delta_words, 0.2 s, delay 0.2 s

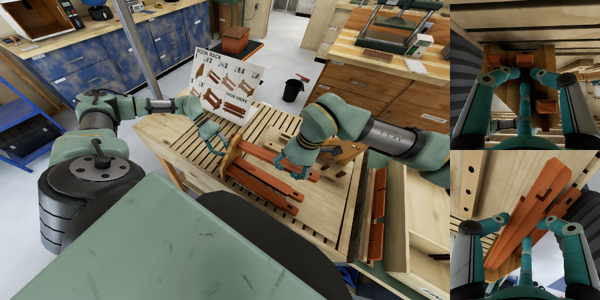R 218 454 257, 4 100 5, -59 7 -80, 41, tips 0 -35 147, 20 15 145, -20 15 144. L 5 538 386, 62 64 -46, 26 39 89, 21, tips 0 18 146, 15 -9 147, -16 -9 147. Base. Camera 614, 0 81 59, 100 0 0

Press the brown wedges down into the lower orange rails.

R up 1 tipaway 0 close 15t500514496i498489497m499492499 L left 2 up 8 tipaway 0 close 1t500500500i499501500m501500500 B500500500
